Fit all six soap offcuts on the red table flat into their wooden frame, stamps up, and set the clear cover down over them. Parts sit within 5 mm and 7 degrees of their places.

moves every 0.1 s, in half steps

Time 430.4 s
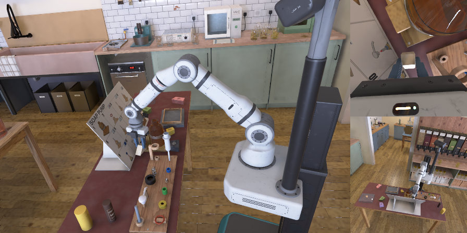C532 R433703505500600500591500460032e503589482

R498418475500494500500
R492424453500488500500
R485444430500482500500
R480462415500480500500
R477476407500478500500
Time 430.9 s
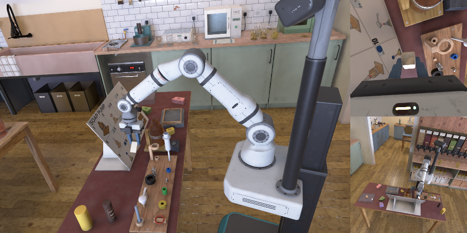C532 R429688489499600500596501472032e508581473

R475482406498476499500
R473486406495472502500
R469490406492468508500
R461496409487464516500
R457504414482462523500
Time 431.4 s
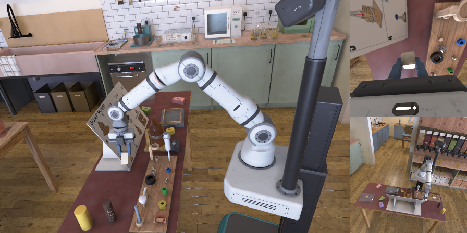C532 R421685464493599493600507501032e507581463

R453510423479460528500
R453512427480460531500
R454512430481460533500
R454512430480460535500
R453512432481462538500
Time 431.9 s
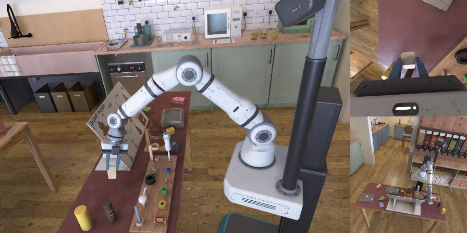C532 R410688447474592472589534530032e504584460

R454514434482466540500
R458522440482468542500
R460528448481472544500
R461536459480476546500
R464542467480480546500
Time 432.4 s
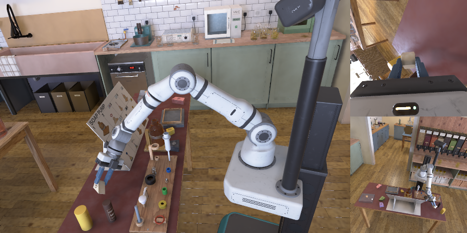C532 R398696430452570447556571543032e497591459

R469552476481486544500
R475558483485490539500
R484556491491496525500
R494544499
R501524503499500502500
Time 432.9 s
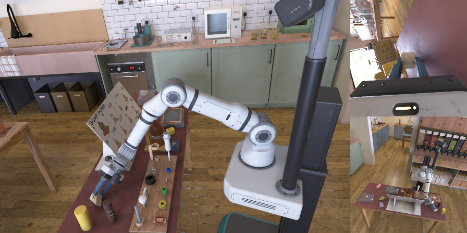C532 R394709427442553438536585539032e488605461

hold
R500500500
hold
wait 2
R502500501
R502504501
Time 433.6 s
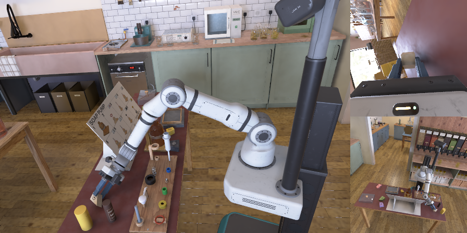C532 R394710427442553438536585539032e487606461

R500508500
R500510500
R500510500
R500508500
R500506500
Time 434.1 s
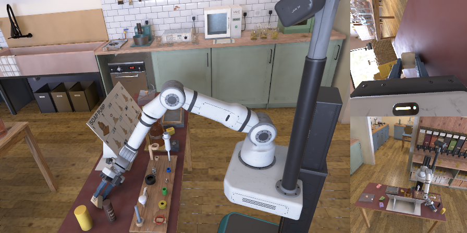C532 R394712427442553438536585539032e486608461

hold
hold
R500500500500500500510
R500500500500500500507
hold
hold
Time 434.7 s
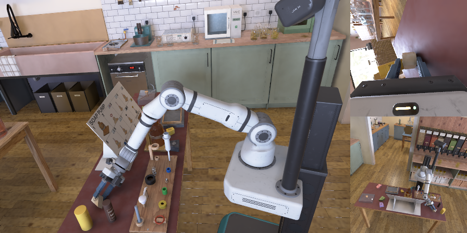C532 R394713427442553438536585539039e486608461

hold
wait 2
R504500502
R505500504
R506498507
R508498508
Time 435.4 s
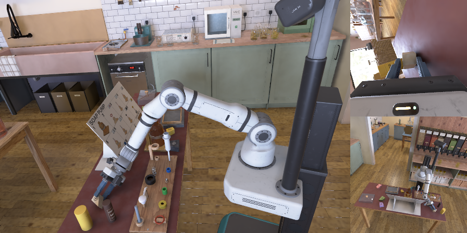C532 R395712428442553438536585539039e486608461

R509500508
R509500508
R509500510
R509498510
R509498510
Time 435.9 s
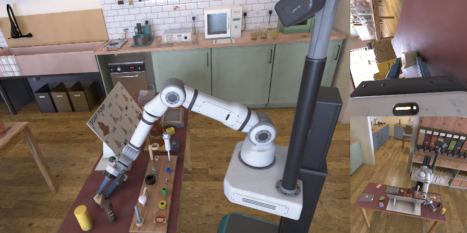C532 R397712430442553438536585539039e487607463

R509500508
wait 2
R500498500
hold
R500496500
R500486500503500499500
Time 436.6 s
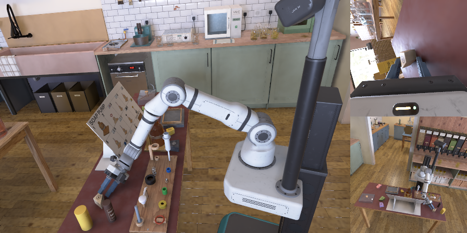C532 R398712431442553438536585539039e487606464

R502472501506500496500
R500470496516498487500
R495478491530494476504
R491484492536494472500
R490486493538496473508
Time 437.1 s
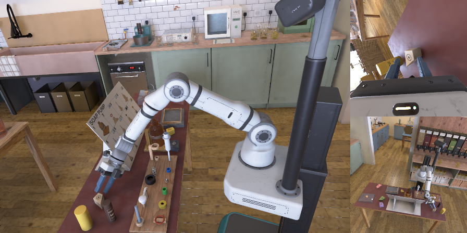C532 R397706430453571448545570555043e491599459

R493488495536496472500
R493490495536494472500
R494492499537494470504
R494494499540494469500
R492494499540494467505
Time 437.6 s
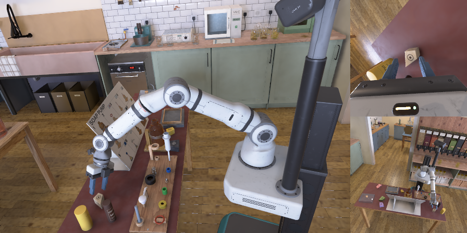C532 R394703428476593473555536575051e490602451

R491494500540494469500
R493494501536496472500
R497494501527496477500
R498494499517496486500
R500498500508498492500
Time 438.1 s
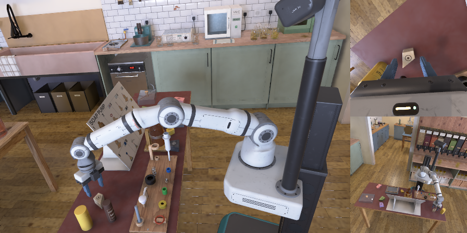C532 R392702428499600499555501583056e482619443

hold
R500500500
hold
hold
R500514500
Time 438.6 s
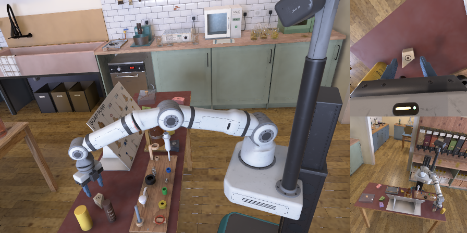C532 R392702428500600500555500583056e482620442

R501528498
R499542497
R499546497
R500542500
R500528500
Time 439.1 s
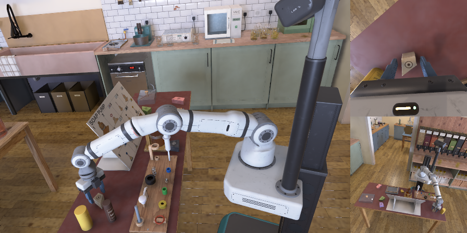C532 R392711428500600500555500583056e480625442

R500514500
hold
hold
R500498500500500500476
hold
hold
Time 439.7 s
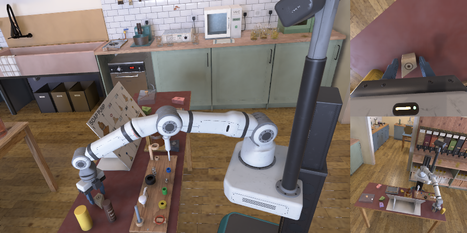C532 R392713428500600500555500583047e480626442

hold
hold
hold
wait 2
R502480501
R505458504
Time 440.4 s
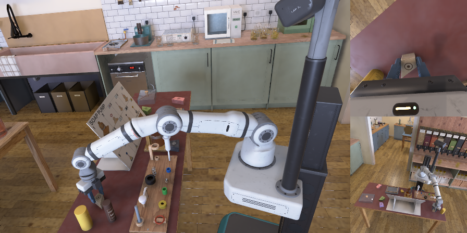C532 R392712428500600500555500583037e480625442

R521436527499498502500
R539430552500496500500
R553426573500494500500
R559434585501494498500
R561438592501494498500
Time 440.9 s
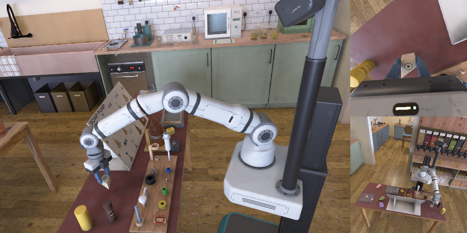C532 R402695442499600500552501585037e490602450

R559440595500494500500
R557442599500492500500
R557446601501492498500
R553454604501492498500
R552458607501492498500
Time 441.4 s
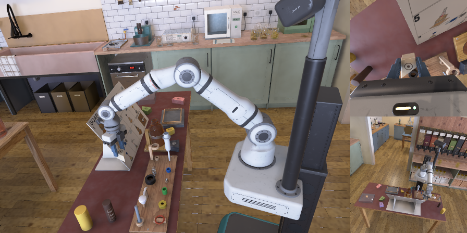C532 R416681465499600500547501588037e503585462

R550462611500492500500
R548464610500492500500
R545466611501492498500
R545466613501492498500
R544468615500494500500
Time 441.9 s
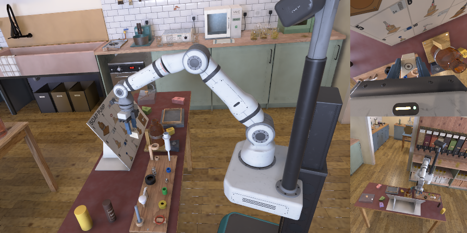C532 R430671498500600499539501592037e513577475

R542470614502494501500
R539474615503492499500
R539480617501492498500
R538488619500492500500
R540498620500492500500
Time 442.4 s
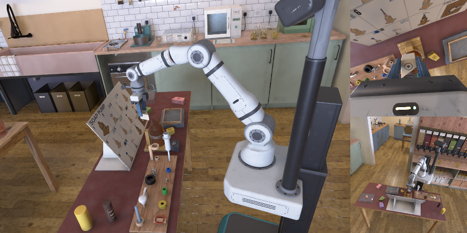C532 R440665529500600499533501594037e519577487

R538508619502492501500
R536520618502492501500
R535532615500492500500
R534542613500492500500
R533548610503492499500
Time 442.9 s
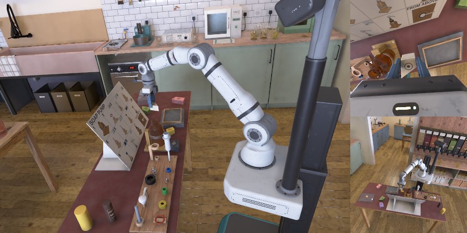C532 R450671560499600499526501597038e519585504

R533550610503494499500
R534552608500494500500
R534554608500492500500
R534556608502492501500
R535554605502494501500
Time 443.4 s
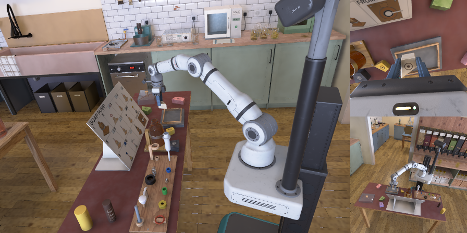C532 R458684586500600499520501598038e518603522

R535554600502494501500
R531554590502494501500
R519552556500496500500
R509544524500498500500
R502524505
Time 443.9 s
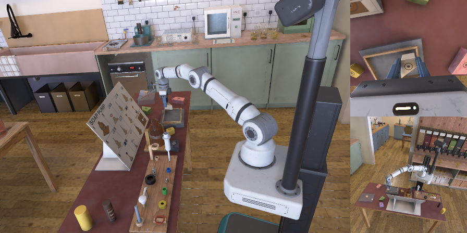C532 R465700608500600499515501599038e519622534

hold
hold
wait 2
R501500498
R500504500
R499508502
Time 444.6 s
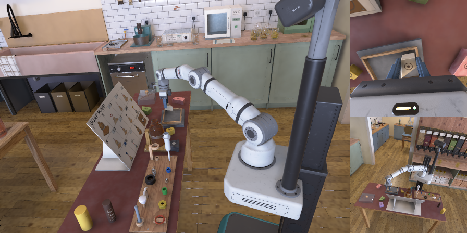C532 R465701608500600500515500599038e519622534

R501510503
R502508501
R500508500
R500510500
R500510500
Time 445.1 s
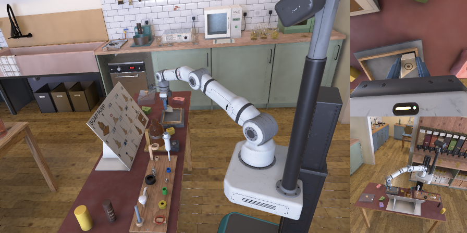C532 R465703608500600500515500599038e519624535

R500508500
R500508500
R499510502
R499510502
R497510503
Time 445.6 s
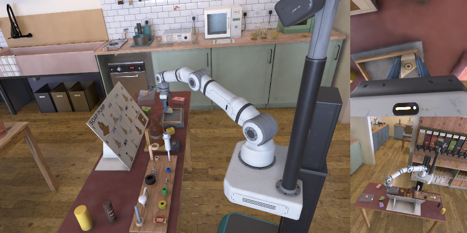C532 R465706608500600500515500599038e519626535

R497508503
R497508501
R500504500
hold
hold
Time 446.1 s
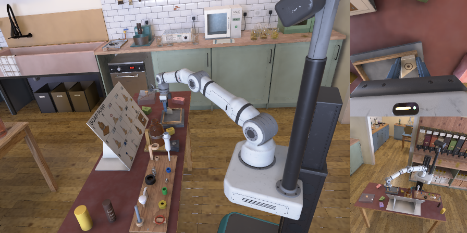C532 R465708609500600500515500599038e518628535

R500502500500500500510
R500502500500498500507
hold
hold
R500490500
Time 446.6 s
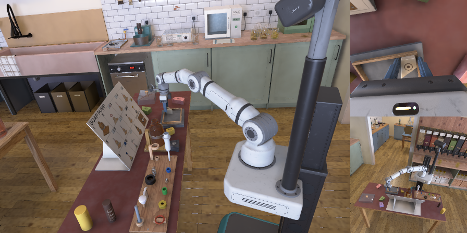C532 R465708609500600500514500599045e518628535

R500476500
R502458501
R503442499
R501438498500502500516
R500450500
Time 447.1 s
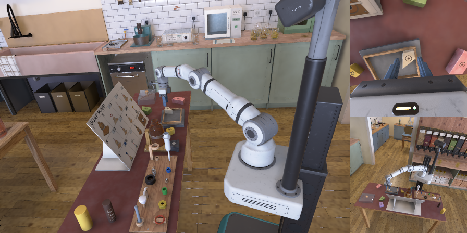C532 R465696609500600500515500599049e519623534

R500470500500500500500
hold
R501496498
hold
R500500500
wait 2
B500500498
B500500491
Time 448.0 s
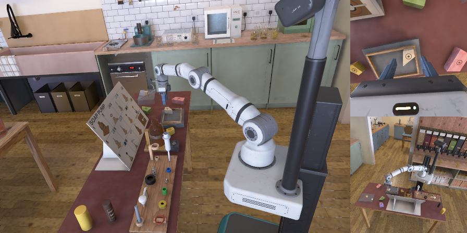C532 R465693609500600500515500599061e519622534

B500500481
R502500501 B500500467
R504498502 B500499455
R503500503 B500498442
B501497431
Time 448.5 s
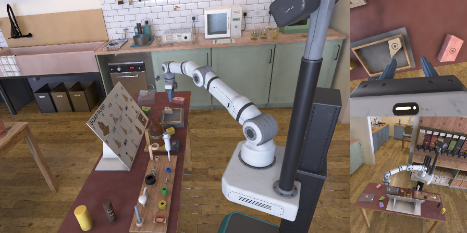C532 R476693616500600500521500598061e526622539

R504500502 B501496421
B501494413
R502500501 B500492406
B501490401
B502487397
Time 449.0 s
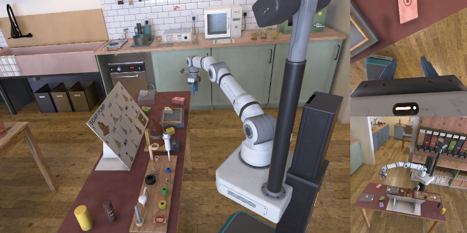C532 R522693638500600500546500589061e549622549

B503484395
R503500499 B504481394
B506477401
R498504504 B506475408
B505474414
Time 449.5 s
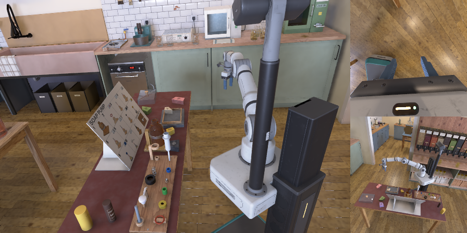C532 R585694647500600500573500568061e581622555

B505469425
R497502503 B504466434
B503465438
B502462448
B501459459
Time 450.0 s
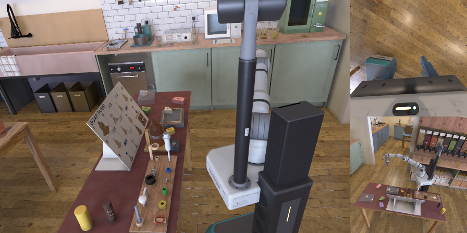C532 R631693642500600500588500548061e603622554

R497502501 B500458467
B499456477
B498454488
R496498500 B497454492
hold
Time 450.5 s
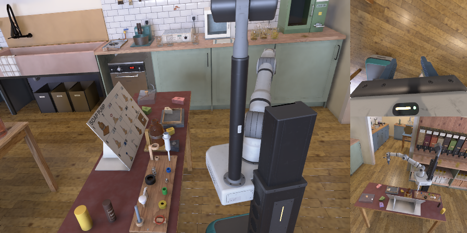C532 R644693639500600500591500541061e610622553

hold
hold
hold
B500500500
B502500500
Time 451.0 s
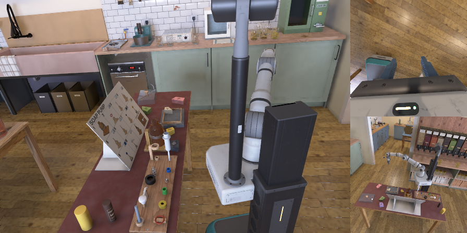C532 R643693640500600500591500541061e609622554

B503500496
B506500491
B511499493
B516499495
B521499496
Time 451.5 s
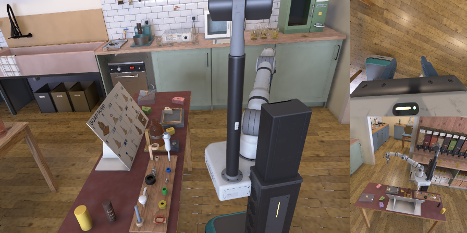C532 R646693644500600500592500539061e611622559

B526498497
B530498498
B533498499
B537498498
B540498496
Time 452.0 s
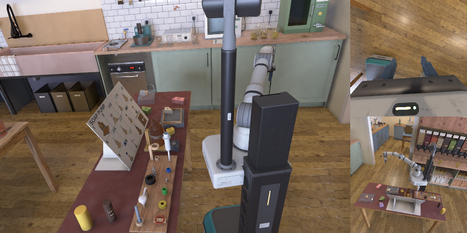C532 R651693658500600500593500536061e612622574

B542498496
B544498495
B546497494
B547497493
B548497494
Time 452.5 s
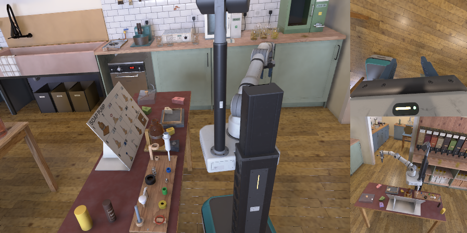C532 R656693678500600500595500532061e614622596

B549496494
B550496494
B549496495
B548496496
B548495497
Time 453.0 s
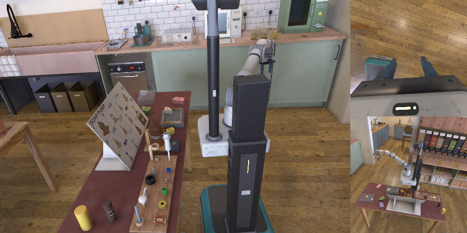C532 R664693700500600500596500527061e618622620

B547495498
B544495499
B542495500
B540494502
B537494504
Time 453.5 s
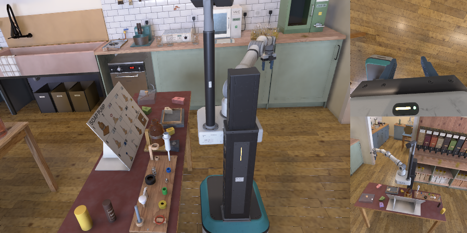C532 R673693719500600500598500522061e623622641

B534494505
B531493507
B527493508
B523493509
B520493510
